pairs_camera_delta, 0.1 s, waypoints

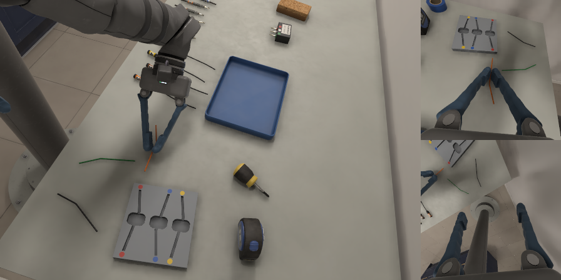R -346 -9 371, -10 54 83, -59 64 -49, 124. L -126 13 617, -23 96 17, -97 -24 4, 2. Camera 569, 10 -54 -83

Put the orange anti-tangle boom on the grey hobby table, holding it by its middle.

R: position x=+0 y=+0 z=+0 | L: position x=-1 y=+4 z=+15 rotation rx=+0.6 ry=+0.5 rz=+0.3 grip=+1
